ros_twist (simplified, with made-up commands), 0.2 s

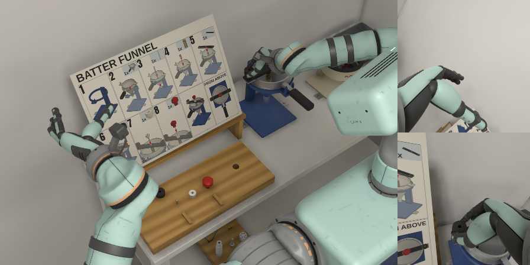R 597 -194 227, 39 41 -83, 74 -68 1, 12, tips 13 22 104, 13 56 105, 5 38 53. L 414 349 551, 82 -57 -5, -56 -82 14, 81, tips 13 10 103, 18 -89 104, 3 -89 105. Base. Camera -239 542 1230, 55 -37 -75, -57 -82 -1

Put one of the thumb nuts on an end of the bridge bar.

right_twist: {linear: {x: -0.005, y: -0.001, z: -0.024}, angular: {x: 0.00, y: 0.00, z: 0.00}}
right_gripper: {position: 0.000}
right_thumb: {thumb_x: 0.000, thumb_y: 0.000, thumb_z: 0.000}
right_index: {index_x: 0.000, index_y: 0.000, index_z: 0.000}
right_middle: {middle_x: 0.000, middle_y: 0.000, middle_z: 0.000}
left_twist: {linear: {x: 0.000, y: 0.000, z: 0.000}, angular: {x: 0.00, y: 0.00, z: 0.00}}
left_gripper: {position: 0.081}
left_thumb: {thumb_x: 0.000, thumb_y: 0.000, thumb_z: 0.000}
left_index: {index_x: 0.000, index_y: 0.000, index_z: 0.000}
left_middle: {middle_x: 0.000, middle_y: 0.000, middle_z: 0.000}
cmd_vel: {linear: {x: 0.000, y: 0.000}, angular: {z: 0.00}}
